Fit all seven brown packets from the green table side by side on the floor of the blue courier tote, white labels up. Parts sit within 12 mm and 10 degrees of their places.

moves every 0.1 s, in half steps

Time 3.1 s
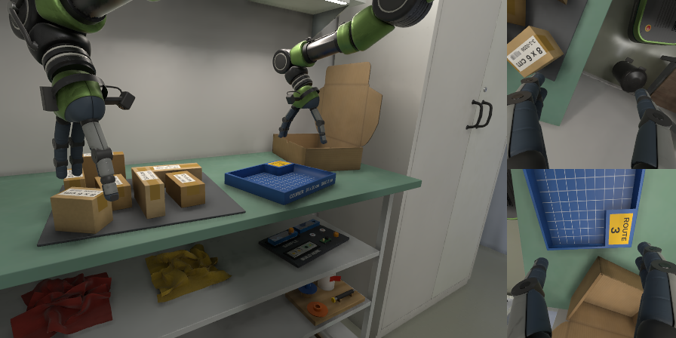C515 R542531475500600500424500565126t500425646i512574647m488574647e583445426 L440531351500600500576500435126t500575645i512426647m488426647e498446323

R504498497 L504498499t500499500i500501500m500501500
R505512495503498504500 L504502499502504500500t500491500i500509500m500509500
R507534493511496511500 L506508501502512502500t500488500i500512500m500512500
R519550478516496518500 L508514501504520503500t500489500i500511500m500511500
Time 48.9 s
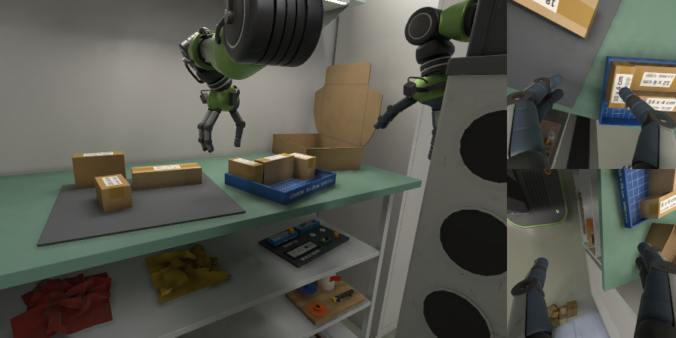C515 R592521415482594529452466581126t500425646i512574647m488574647e634451338 L480532435500600500572500570082t500550646i512451647m488451647e505476345

L355496422500512500500
L355498424500512500500
L355500424498512500500
L355502424498512500500
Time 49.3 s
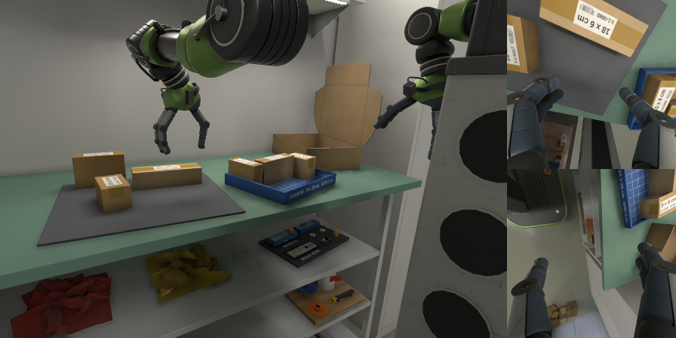C515 R592521415482594529452466581126t500425646i512574647m488574647e634451338 L456532423500600500576500565083t500550646i512451647m488451647e501476347

L353502424498512500500
L355506422498512500500
L361518425498512502500
L372532431498512502500
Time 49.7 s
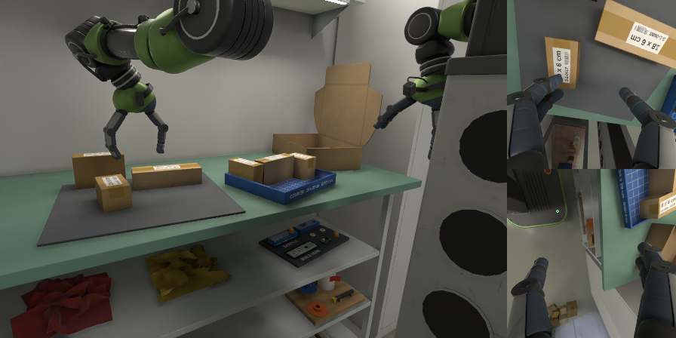C515 R592521415482594529452466581126t500425646i512574647m488574647e634451338 L433534412501600500580499559083t500550646i512451647m488451647e491474351

L402544447
L436548465500506500500
L468536482
hold
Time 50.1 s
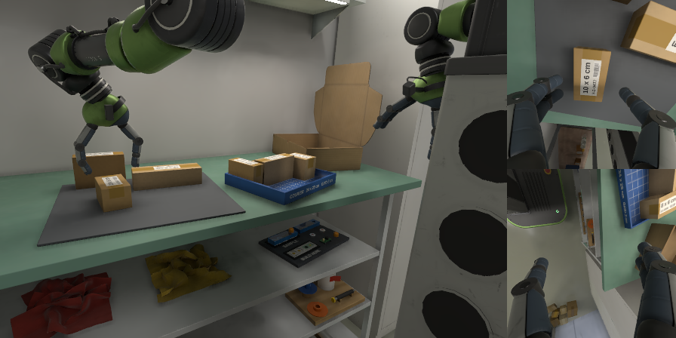C515 R592521415483594529452466581126t500425646i512574647m488574647e634451338 L422541406501600500582499557083t500550646i512451647m488451647e481471354

L498506498500500502500
L502500498
hold
hold
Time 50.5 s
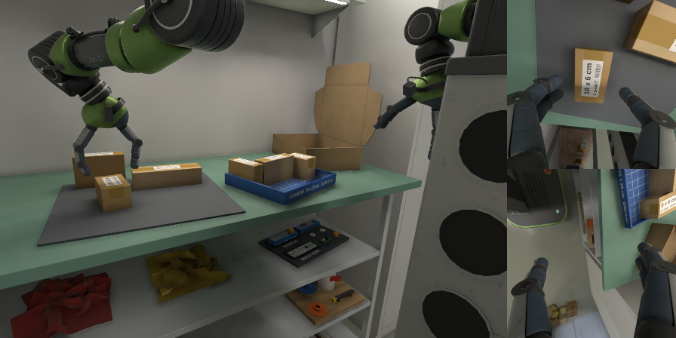C515 R592521415482594529452466581126t500425646i512574647m488574647e634451338 L422541406500600500582500557083t500550646i512451647m488451647e481471354

L500512500t500495500i500504500m500505500
L500524502500500502500
L500540502t500495500i500504500m500505500
L502546500t500495500i500505500m500505500
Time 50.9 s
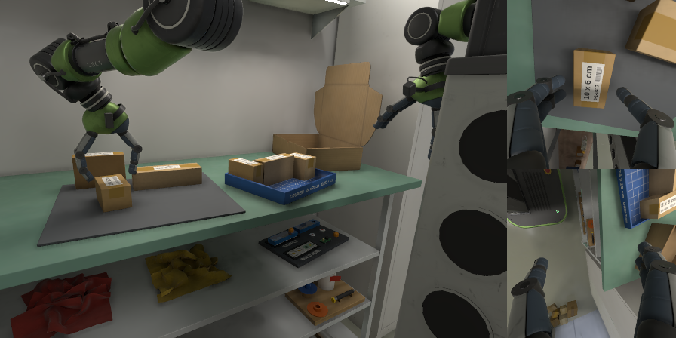C515 R592521415483594529452466581126t500425646i512574647m488574647e634451338 L422545406500600500582500557074t500545646i512454647m488455647e481471354

L502544500t500495500m500505500
L502536498t500495500i500505500m500505500
L502524498t500495500i500505500m500505500
L502512498t500495500i500505500m500505500
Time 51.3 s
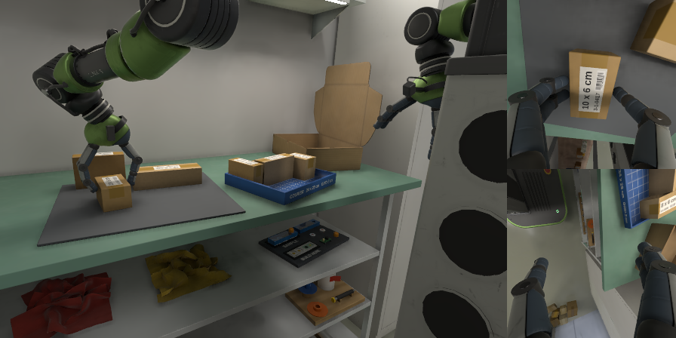C515 R592521415483594529452466581126t500425646i512574647m488574647e634451338 L422551406500600500582500557062t500540646i512460647m488461647e479470355

Lt500495500i500505500m500505500
Lt500495500i500505500m500505500
Lt500500499i500505500m500501500
Lt500499500i500501500
Lt500495499i500502499m500503499
Lt500491499i500504499m500505499
L502488500
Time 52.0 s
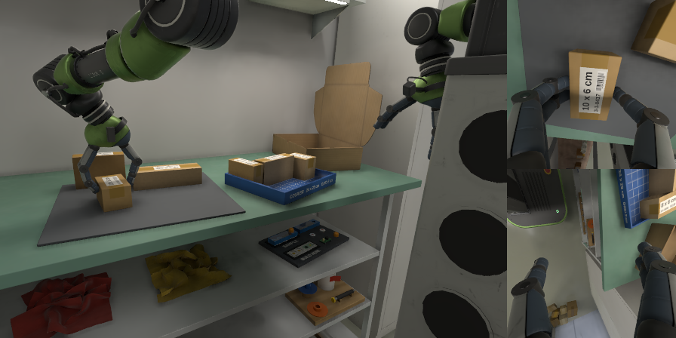C515 R592521415483594529452466581126t500425646i512574647m488574647e634451338 L422551406500600500582500557056t500536645i512463647m488464646e479470355

L502472500i500505499m500506499
L506442501
L514412502
L535390507500498500500
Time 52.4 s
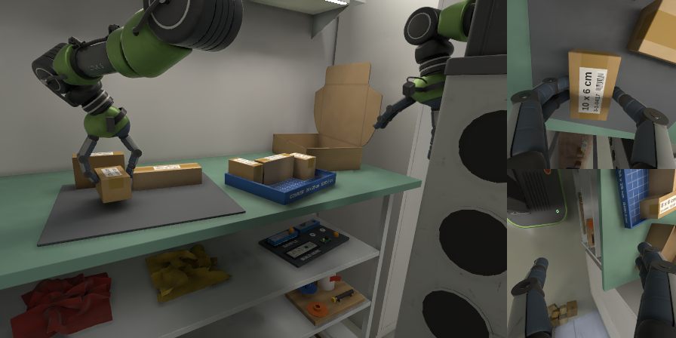C515 R592521415483594529452466581126t500425646i512574647m488574647e634451338 L422544406500600500582501557055t500536645i512464646m488464646e481471354

L569380515500496500500
L604394522500494500500
L635422530500492500500
L655452535500490498500
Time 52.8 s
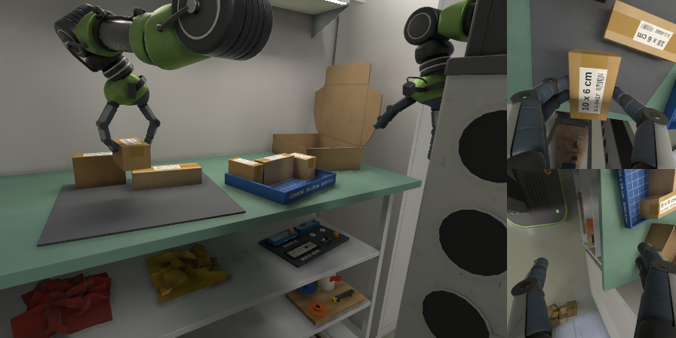C515 R592521415483594529452466581126t500425646i512574647m488574647e634451338 L436527410499600500581501559055t500536645i512464646m488464646e493474349

L666476538500490498500
L668490539500490498500
L668496539500490498500
L668498539502490498500
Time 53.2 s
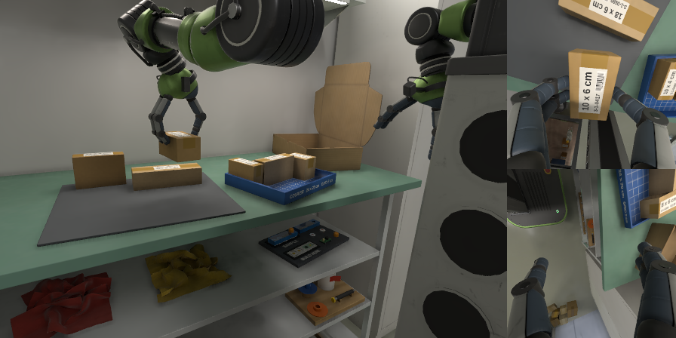C515 R592521415483594529452466581126t500425646i512574647m488574647e634451338 L462525416499600499577501564055t500536645i512464646m488464646e506476341

L668500539502490498500
L668500539502490500500
L668500539502490500500
L668502539502490498500
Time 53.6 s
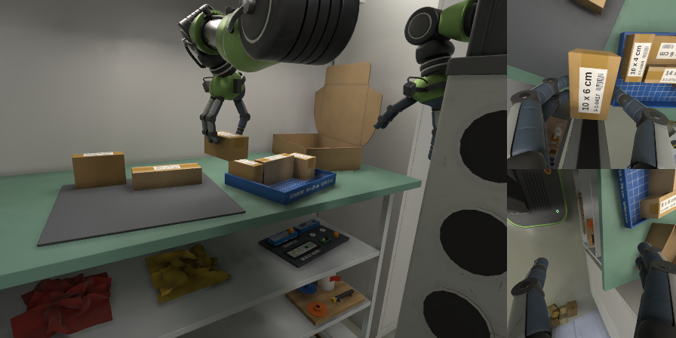C515 R592521415483594529452466581126t500425646i512574647m488574647e634451338 L490524422498600499573502568055t500536645i512464646m488464646e511476331

L664504540502490498500
L645510535502490498500
L615518527
L578518518
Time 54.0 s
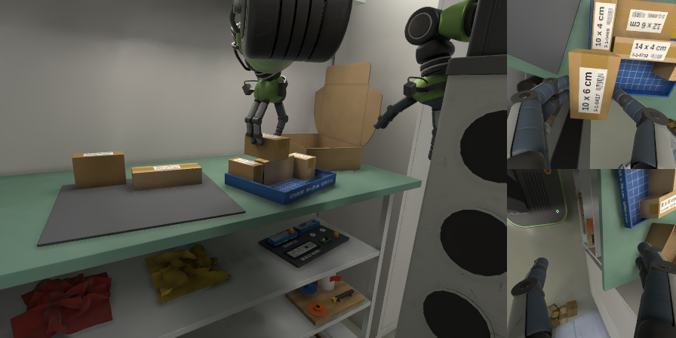C515 R592521415482594529452466581126t500425646i512574647m488574647e634451338 L514526427499600500570501572055t500536645i512464646m488464646e509476329

L543514512500498498500
L520506505500498498500
hold
hold
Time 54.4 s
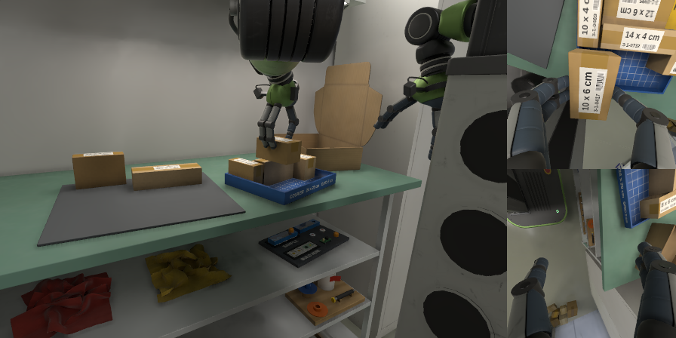C515 R592521415482594529452466581126t500425646i512574647m488574647e634451338 L519527429499600500569501572055t500536645i512464646m488464646e509476330

hold
hold
hold
L498500500
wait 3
L500514498
L502532498
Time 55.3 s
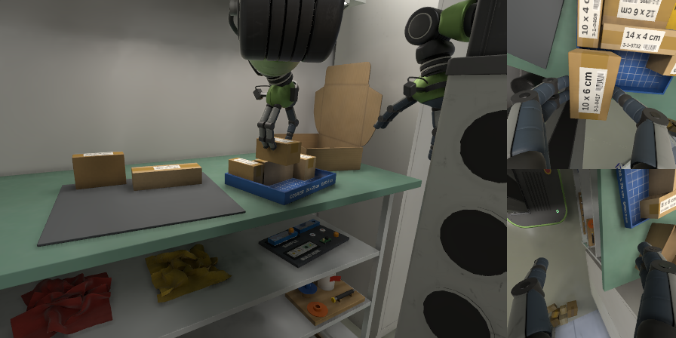C515 R592521415482594529452466581126t500425646i512574647m488574647e634451338 L519529429499600500569501572055t500536645i512464646m488464646e509476330

L502548498
L500554500
L498558502
L497558504
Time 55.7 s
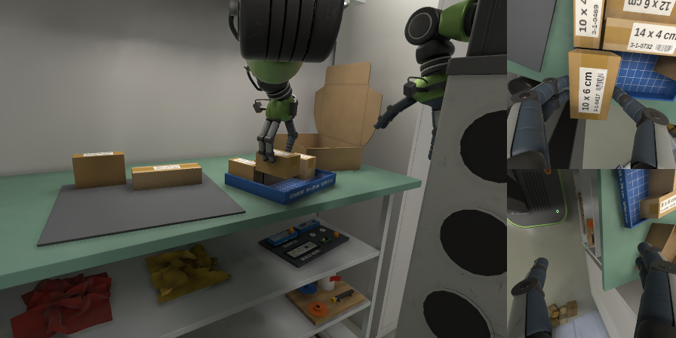C515 R592521415482594529452466581126t500425646i512574647m488574647e634451338 L519538429499600500569501572055t500536645i512464646m488464646e509476330

L498560502
L498558502
L498550498
L499542494
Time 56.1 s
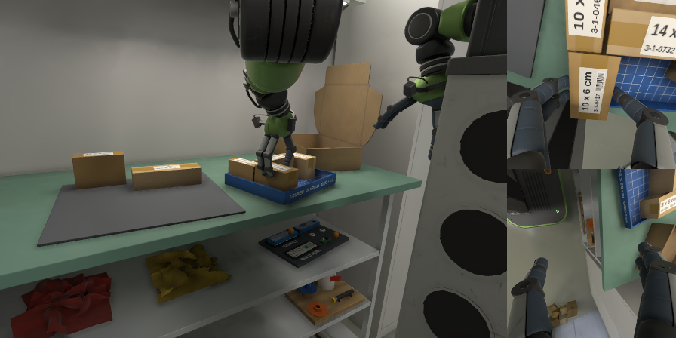C515 R592521415482594529452466581126t500425646i512574647m488574647e634451338 L519547429499600500569501572055t500536645i512464646m488464646e509476331

L497532494
L497526494
L499516496
hold
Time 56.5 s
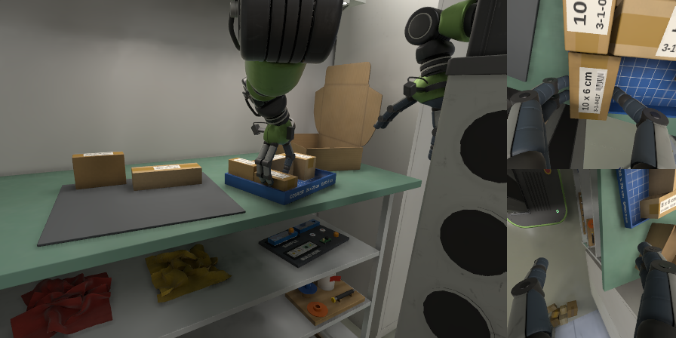C515 R592521415482594529452466581126t500425646i512574647m488574647e634451338 L518551428499600500569501572055t500536645i512464646m488464646e509476331

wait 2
L500500498t500495500i500504500m500504500
L500502498t500498500i500501500m500501500
L500500500t500501500i500499500m500499500
L500498500t500502500i500498500m500498500
L498482500t500504500i500497500m500497500
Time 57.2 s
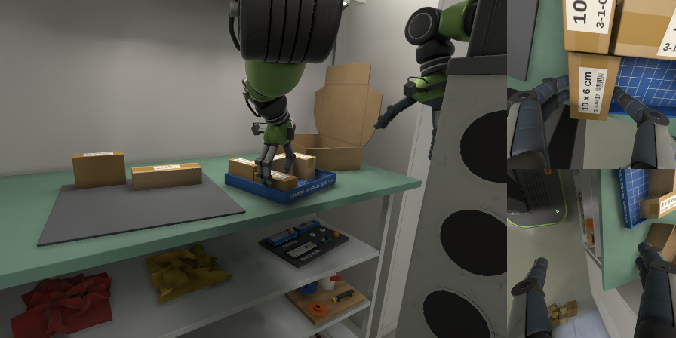C515 R592521415482594529452466581126t500425646i512574647m488574647e634451338 L519551428499600500569501572059t500538645i512462646m488462646e509476331

L494464501500498500500t500504500i500496500m500496500
L475438503500488500500t500513500i500488500m500489500
L451424508500476500500t500511500i500490500
L411428514500458500500
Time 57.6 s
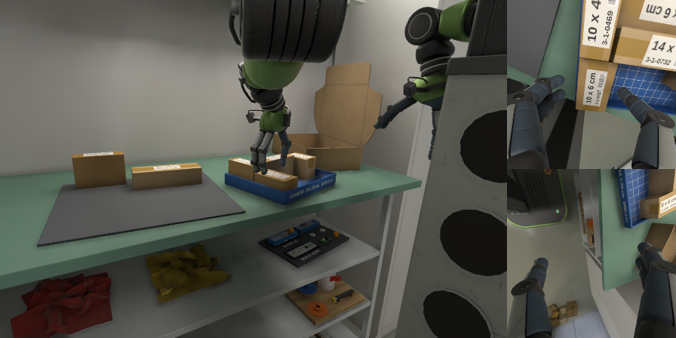C515 R592521415482594529452466581126t500425646i512574647m488574647e634451338 L514541429500600500563500578079t500549646i512452647m488453647e509476330

L376442522500444500500
L351464525500434500500
L339480527500428500500
L335492528500426500500
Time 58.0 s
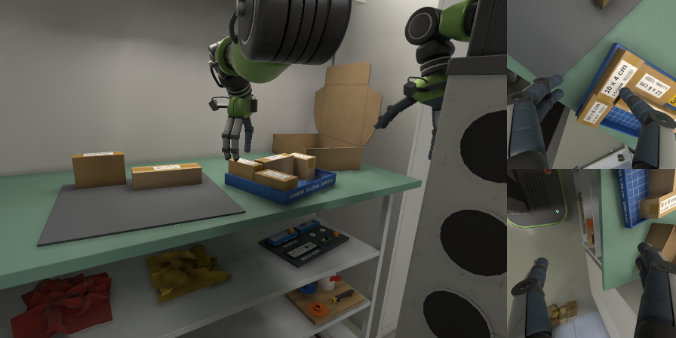C515 R592521415482594529452466581126t500425646i512574647m488574647e634451338 L491535433501600500532500595082t500550645i512451646m488451646e510476333

L333496530500424502500
L333500530500424502500
L333502528500424502500
L337510529500426502500
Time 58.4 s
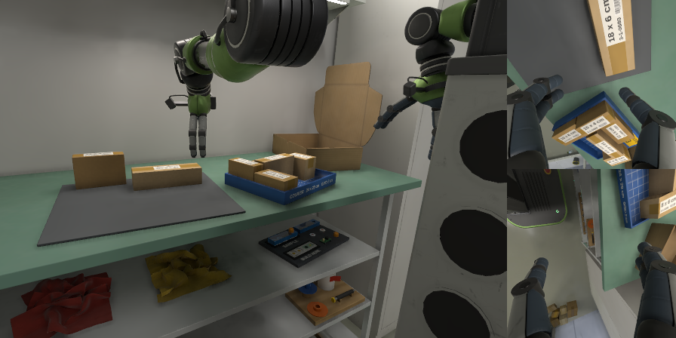C515 R592521415482594529452466581126t500425646i512574647m488574647e634451338 L464536438501600500490500599082t500550645i512451646m488451646e506476343

L347518526500430502500
L376528522500444502500
L413536515502460502500
L453528508502478502500
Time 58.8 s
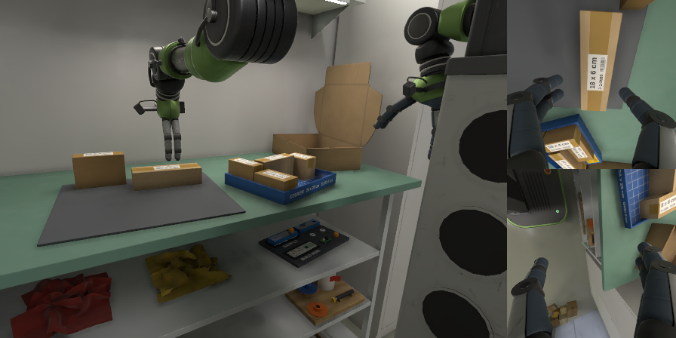C515 R592521415483594529452466581126t500425646i512574647m488574647e634451338 L445540442501600500461500592082t500550645i512451646m488451646e499475353

L477516503
hold
hold
hold
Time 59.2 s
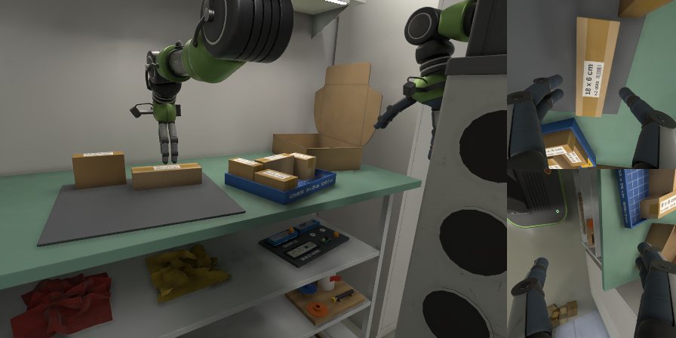C515 R592521415482594529452466581126t500425646i512574647m488574647e634451338 L443541442500600500459500591082t500550645i512451646m488451646e497474355

hold
L502512500t500495500i500505500m500505500
L502526502500500502500
L502540502t500495500i500505500m500505500
L502548502t500495500i500505500m500505500
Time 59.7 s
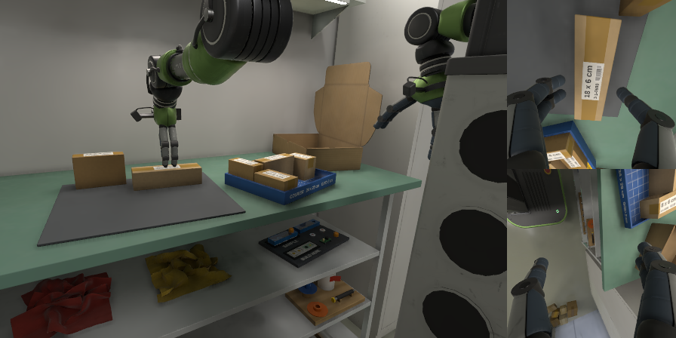C515 R592521415482594529452466581126t500425646i512574647m488574647e634451338 L443545443500600500459500591074t500546645i512455646m488455646e497474355

L502546500t500495500i500505500m500505500
L502538498t500495500i500505500m500505500
L500524498t500495500i500505500m500505500
Lt500495500i500505500m500505500
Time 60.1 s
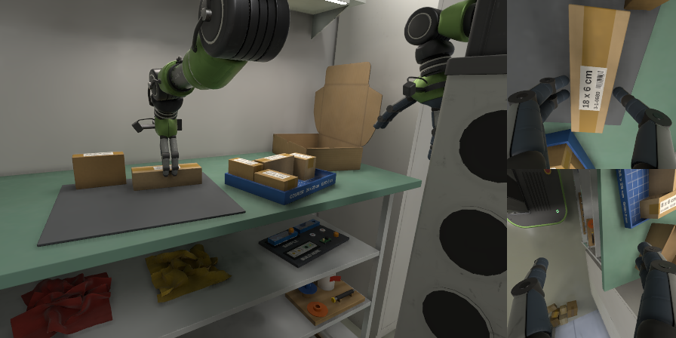C515 R592521415482594529452466581126t500425646i512574647m488574647e634451338 L443552443500600500459500591063t500540645i512460646m488460646e496474357

Lt500495500i500505500m500505500
Lt500495500i500505500m500505500
Lt500499500i500501500m500501500
Lt500496500i500502500m500502500
Lt500493499i500504500m500505500
hold
L502490498t500493498i500506499m500506499
L502472498t500493499
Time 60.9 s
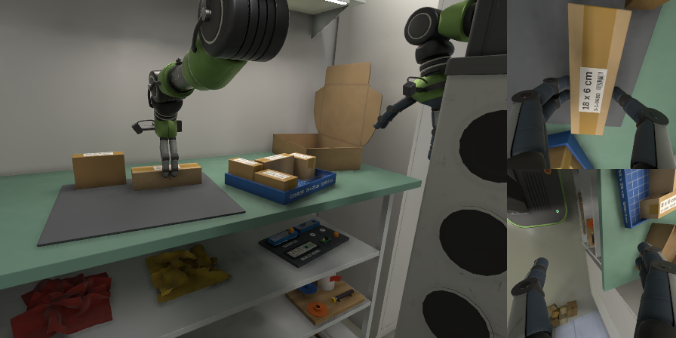C515 R592521415482594529452466581126t500425646i512574647m488574647e634451338 L443552443500600500459500591055t500536645i512464647m488464647e496474357

L508440499500504500500
L516406500500512500500
L544388500500534500500
L582384503498564500500
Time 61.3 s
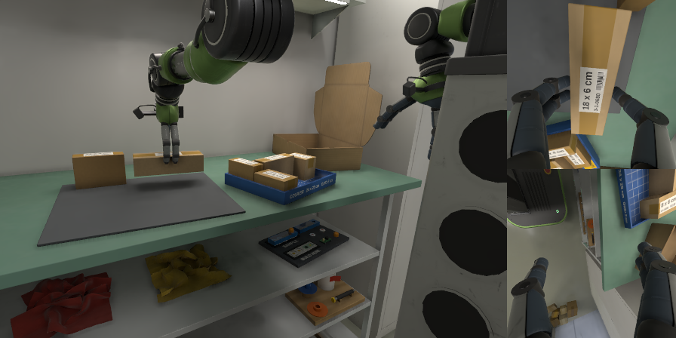C515 R592521415483594529452466581126t500425646i512574647m488574647e634451338 L446540443499600500464500593055t500536645i512464646m488464646e498475354

L621402504498594500500
L646432507498616498500
L660462507500628498500
L668482510500634498500
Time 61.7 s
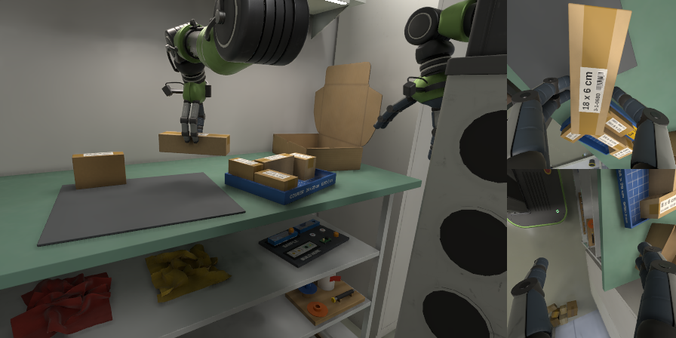C515 R592521415483594529452466581126t500425646i512574647m488574647e634451338 L466528444499600499520501598055t500536645i512464646m488464646e502475350

L670492510501636496500
L670496509501636496500
L670498509501636496500
L672498509501636496500
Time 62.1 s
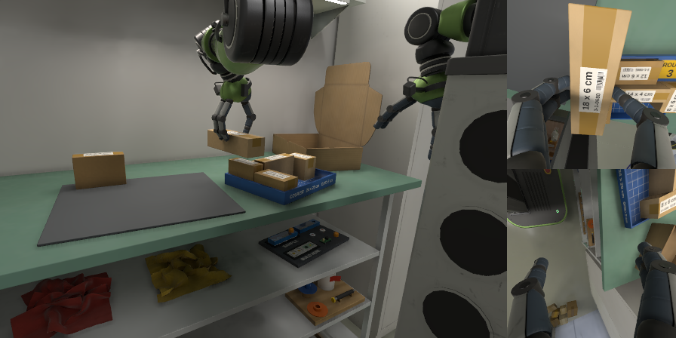C515 R592521415483594529452466581126t500425646i512574647m488574647e634451338 L493527445499600499581501558055t500536645i512464646m488464646e504475352

L672498509501636496500
L672498509503636496500
L670500509502634498500
L668500508504632499500
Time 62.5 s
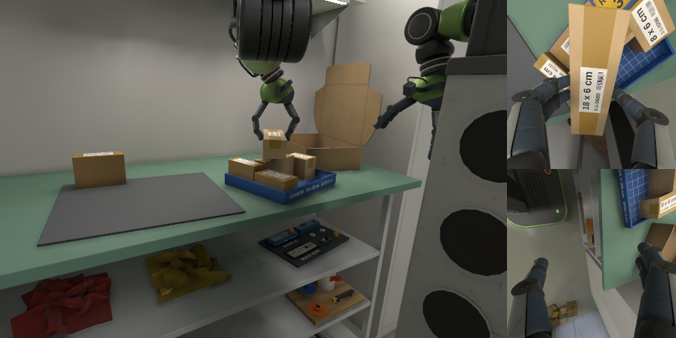C515 R592521415483594529452466581126t500425646i512574647m488574647e634451338 L520527446499600501599501487055t500536645i512464646m488464646e507473362

L651508506502616498500
L619516504498592498500
L579520500494562499500
L543514498
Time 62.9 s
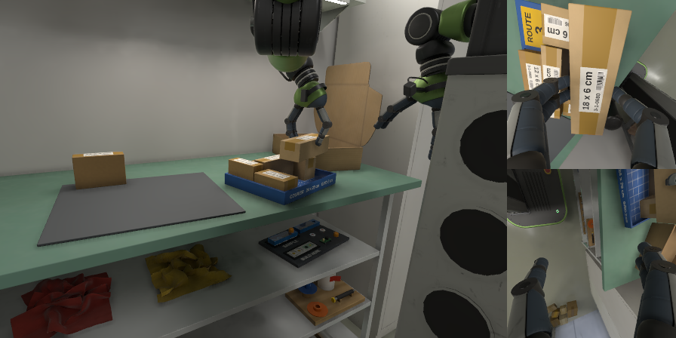C515 R592521415482594529452466581126t500425646i512574647m488574647e634451338 L541529447500600501577501436055t500536645i512464646m488464646e514470373

hold
L504500497
L500498498500502498500
hold
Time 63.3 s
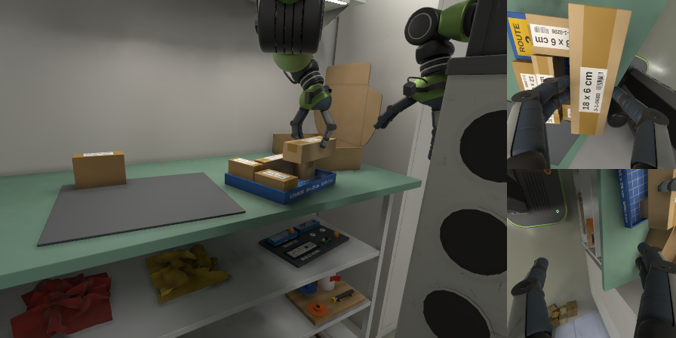C515 R592521415482594529452466581126t500425646i512574647m488574647e634451338 L543530447500600500573500432055t500536645i512464646m488464646e515469374

hold
hold
L500512498502500500500
L501528496
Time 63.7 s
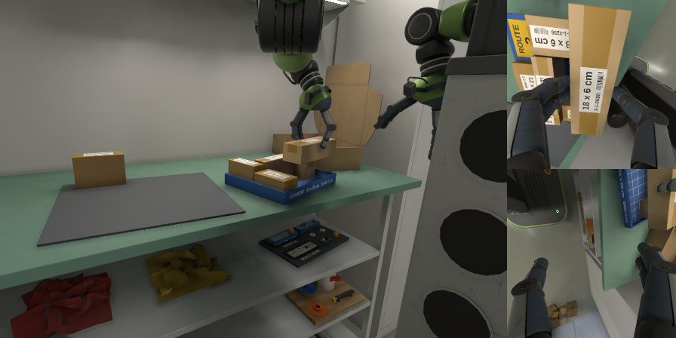C515 R592521415482594529452466581126t500425646i512574647m488574647e634451338 L544531447501600500573500431055t500536645i512464646m488464646e515469374

L501542496
L498550498
L496552499
L494554499
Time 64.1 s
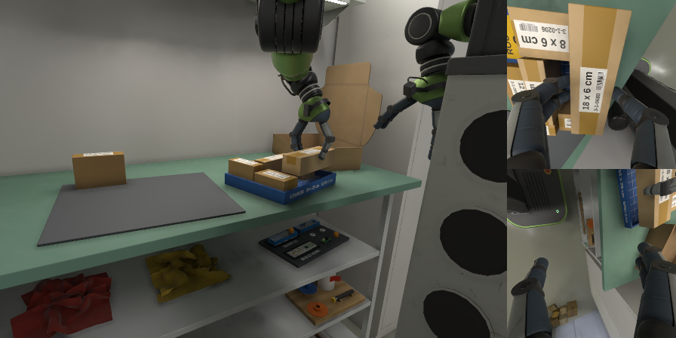C515 R592521415482594529452466581126t500425646i512574647m488574647e634451338 L543539447500600500573500431055t500536645i512464646m488464646e515469375

L494554499
L496552497
L499546496
L503538496
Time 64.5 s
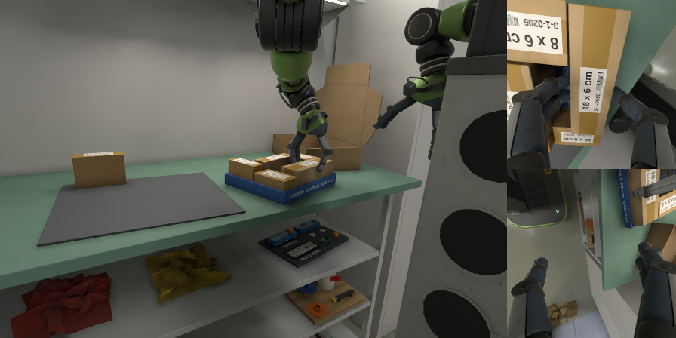C515 R592521415482594529452466581126t500425646i512574647m488574647e634451338 L543548447500600500573500431055t500536645i512464646m488464646e515468377

L504528497
L504522497
hold
hold
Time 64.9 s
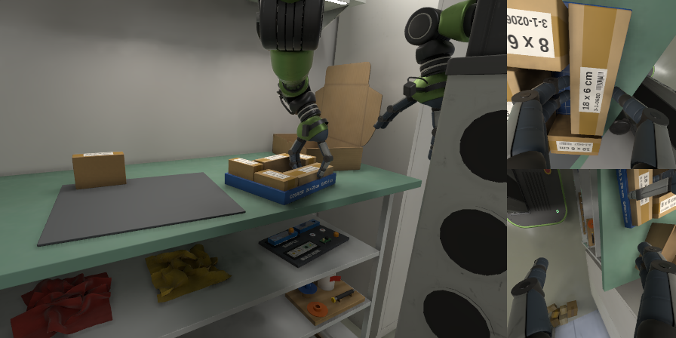C515 R592521415482594529452466581126t500425646i512574647m488574647e634451338 L544551447500600501573500431055t500536645i512464646m488464646e516467378

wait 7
L501500496t500497500i500503500m500503500
Lt500499500i500501500m500501500
Lt500501500i500498500m500498500
L498496498t500503500i500497500m500497500
L498482498t500504500i500496500m500496500
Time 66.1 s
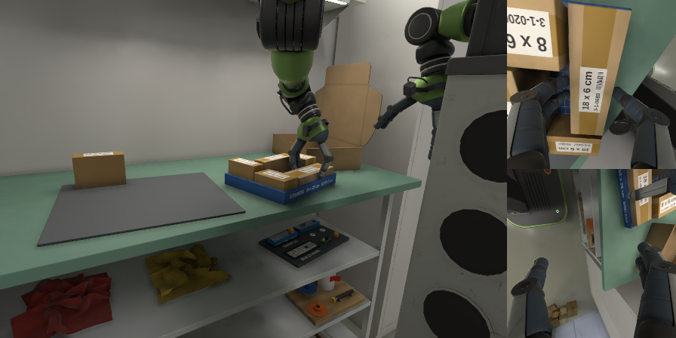C515 R592521415482594529452466581126t500425646i512574647m488574647e634451338 L544551447500600501573500431059t500538645i512462647m488462647e516467378

L496460497500498500500t500505500i500496500m500496500
L488430496500494500500
L472404496500484500500
L436394494500464500500
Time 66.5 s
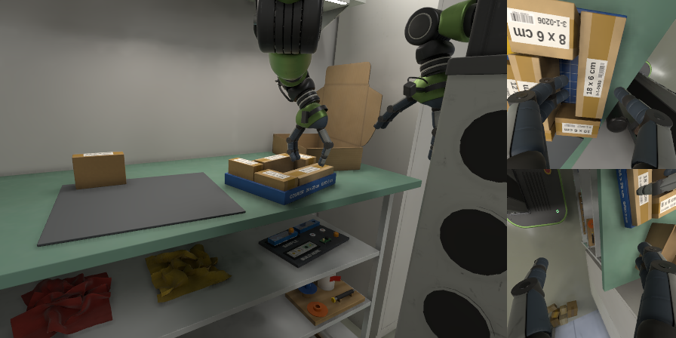C515 R592521415482594529452466581126t500425646i512574647m488574647e634451338 L541540447500600501576500435067t500543645i512459647m488459647e515469375

L399402489500444500500
L363428486500424500500
L343454483500412500500
L331476482498406500500
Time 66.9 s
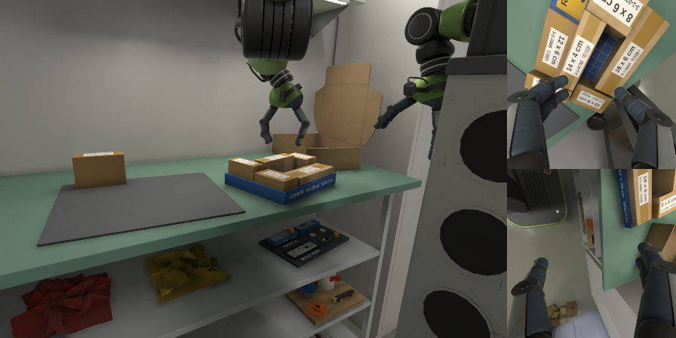C515 R592521415482594529452466581126t500425646i512574647m488574647e634451338 L520529445500600501596500471067t500543645i512459647m488459647e508473365

L329490481498404500500
L329496483500402500500
L329498483500402500500
L329500483500402500500
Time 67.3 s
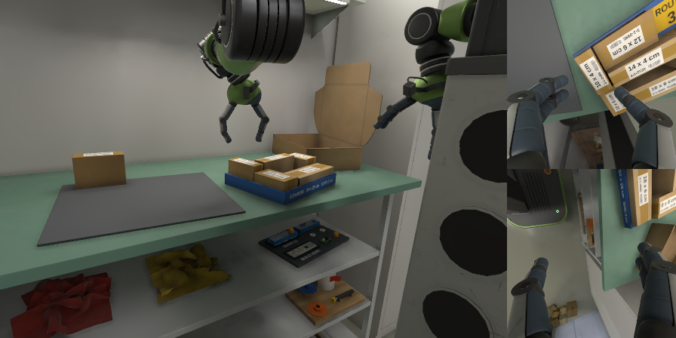C515 R592521415482594529452466581126t500425646i512574647m488574647e634451338 L492528443501600500597499525067t500543645i512459647m488459647e503474357

L327500483500402500500
L327500483500402502500
L327500483500402502500
L327500483500402502500
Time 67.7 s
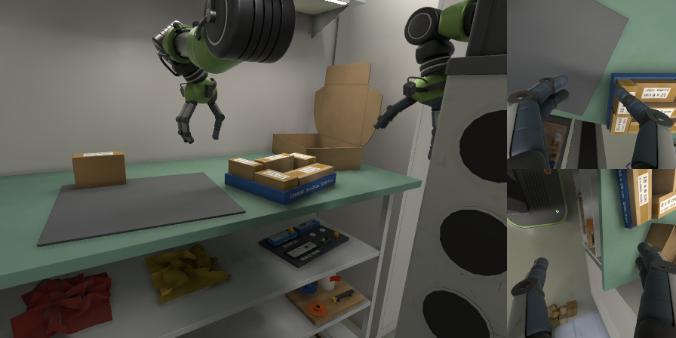C515 R592521415482594529452466581126t500425646i512574647m488574647e634451338 L465528441501600500570499571067t500543645i512459647m488459647e498474355

L327500483500402502500
L327498483500402502500
L327500483498404502500
L326498485498404502500
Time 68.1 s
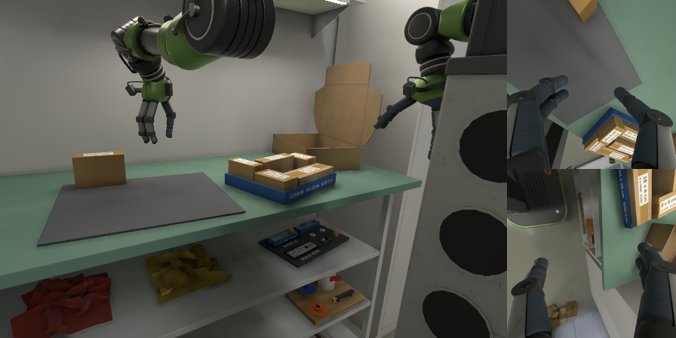C515 R592521415482594529452466581126t500425646i512574647m488574647e634451338 L437528439502600500523500597067t500543645i512459647m488459647e491473357

L328500485500404502500
L330502486499404504500
L339506485499408504500
L366512488499424504500
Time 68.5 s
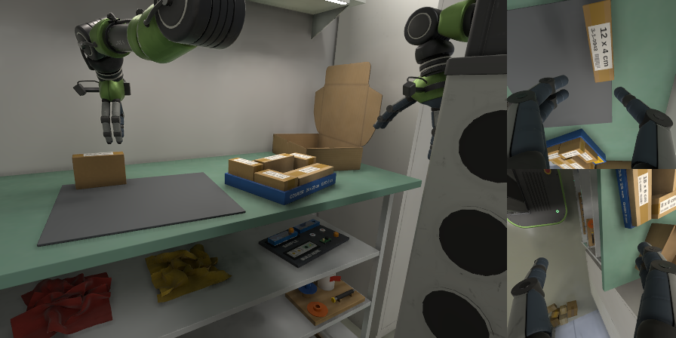C515 R592521415482594529452466581126t500425646i512574647m488574647e634451338 L410529437502600500471500596067t500543645i512459647m488459647e481469362

L400516491499442504500
L440512496499466504500
hold
L490500499500494502500
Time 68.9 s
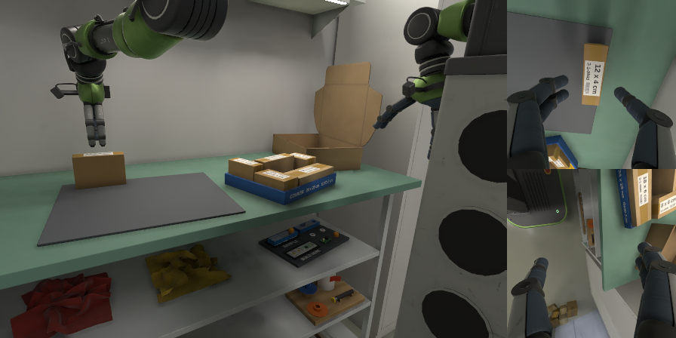C515 R592521415483594529452466581126t500425646i512574647m488574647e634451338 L400531436501600500453500588067t500543645i512459647m488459647e474466366

hold
hold
hold
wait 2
L504498501
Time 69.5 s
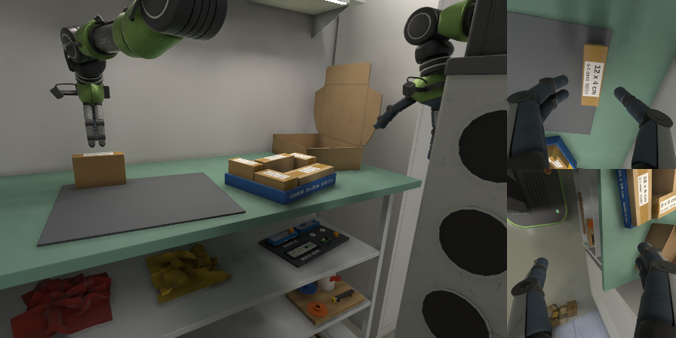C515 R592521415483594529452466581126t500425646i512574647m488574647e634451338 L400531436500600500452500588067t500543645i512459647m488459647e474465366

L506498501
hold
hold
hold
hold
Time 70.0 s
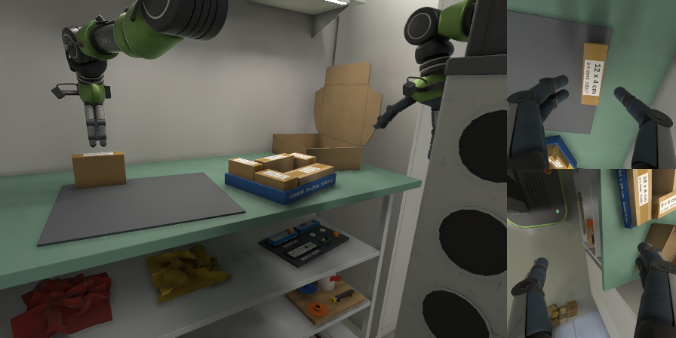C515 R592521415483594529452466581126t500425646i512574647m488574647e634451338 L400531436500600500453500588067t500543645i512459647m488459647e474465366

L500506500t500495500i500505500m500505500
L500516500
L500528500t500495500i500505500m500505500
L500534500t500495500i500505500m500505500
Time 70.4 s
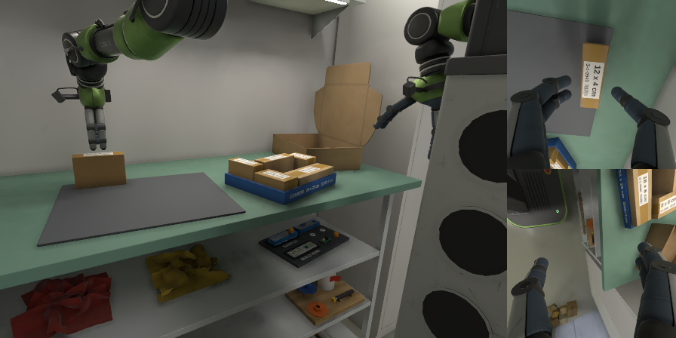C515 R592521415483594529452466581126t500425646i512574647m488574647e634451338 L400534437500600500453500588058t500538645i512463647m488463647e474465367

L502538500t500495500i500505500m500505500
L502534500t500495500i500505500m500505500
L502530498t500495500i500505500m500505500
L502522498t500495500i500505500m500505500
